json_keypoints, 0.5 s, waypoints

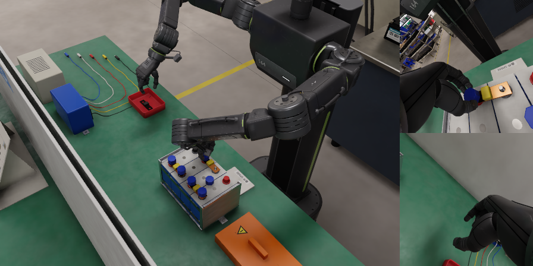R 466 -285 217, 0 0 -100, 100 1 0, 22, tips 12 15 105, 13 63 105, 5 36 62, -8 34 55, -18 33 50. L 462 48 153, 0 -1 -100, 94 34 0, 20, tips 13 -23 104, 20 -56 105, 5 -55 105, -8 -36 47, -18 -35 43. Base. Camera 959 684 1055, -42 -57 -71, -80 60 0
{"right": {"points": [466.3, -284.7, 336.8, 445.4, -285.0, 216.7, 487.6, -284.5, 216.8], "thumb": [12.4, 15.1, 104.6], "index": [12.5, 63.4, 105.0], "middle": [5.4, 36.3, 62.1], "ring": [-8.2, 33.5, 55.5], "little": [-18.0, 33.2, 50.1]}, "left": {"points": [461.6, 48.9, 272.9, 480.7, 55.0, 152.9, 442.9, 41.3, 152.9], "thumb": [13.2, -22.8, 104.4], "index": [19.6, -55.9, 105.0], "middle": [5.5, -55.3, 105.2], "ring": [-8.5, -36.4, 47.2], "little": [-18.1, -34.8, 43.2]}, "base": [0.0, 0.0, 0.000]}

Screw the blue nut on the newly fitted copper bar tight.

{"right": {"points": [466.5, -285.5, 336.3, 445.6, -285.8, 216.3, 487.9, -285.2, 216.4], "thumb": [12.5, 15.4, 104.5], "index": [12.5, 63.5, 104.9], "middle": [5.4, 36.4, 62.2], "little": [-17.5, 33.2, 49.5]}, "left": {"points": [461.1, 46.8, 277.5, 474.9, 64.1, 157.6, 447.5, 31.2, 157.3], "thumb": [13.2, -21.7, 104.4], "index": [19.8, -56.9, 105.0], "middle": [5.5, -56.5, 105.3], "ring": [-8.6, -36.2, 46.8], "little": [-17.8, -34.8, 43.3]}, "base": [-0.1, 0.1, 0.000]}
